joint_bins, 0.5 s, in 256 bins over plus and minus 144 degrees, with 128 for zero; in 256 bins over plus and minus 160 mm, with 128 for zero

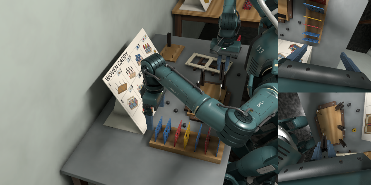R joints 135 8 -99 116 -49 71 8, 250 35 200, 0 0 -100, 100 -1 0, 18. L joints 130 70 -113 98 105 -103 27, 417 399 215, 0 0 -100, 0 100 0, 110. Torso joints 280. Base. Camera 141 1118 954, 32 -70 -63, -93 -36 -8

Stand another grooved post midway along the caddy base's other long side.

128 127 128 128 127 127 129 0 128 128 128 128 128 128 128 255 128 128 128 128
